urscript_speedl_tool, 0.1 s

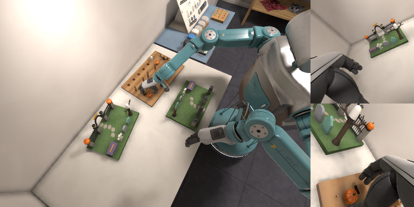R -60 874 519, 0 100 0, -100 0 2, 57, tips 15 11 125, 21 83 126, 4 83 125. L 168 618 152, 0 100 0, 100 0 9, 96, tips 15 12 123, 21 -106 124, 4 -106 125. Base. Camera 941, -2 89 45, 100 2 0

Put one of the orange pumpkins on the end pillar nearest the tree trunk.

speedl(in_tool([-0.004, 0.000, 0.004, 0.00, 0.00, 0.00]), a=5) # right
rq_move(102) # right
set_thumb([0.000, 0.000, 0.000]) # right
set_index([0.000, 0.000, 0.000]) # right
set_middle([0.000, 0.000, 0.000]) # right
speedl(in_tool([0.000, 0.000, 0.000, 0.00, 0.00, 0.00]), a=5) # left
rq_move(0) # left
set_thumb([0.000, 0.000, 0.000]) # left
set_index([0.000, 0.000, 0.000]) # left
set_middle([0.000, 0.000, 0.000]) # left
set_base([0.000, 0.000, 0.00])
